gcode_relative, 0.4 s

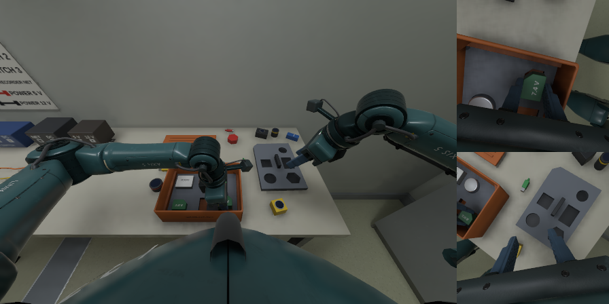R 405 -199 167, 30 30 -91, 73 -68 1, 51. L 331 12 56, -1 -18 -98, -100 0 1, 33. Base. Head 0 46. Camera 110 0 497, 70 0 -72, 0 -100 0

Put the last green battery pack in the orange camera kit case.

T2 G91 G1 X-0.2 Y-0.1 Z-4.4 A0.0 B0.0 C-0.5 S22.0
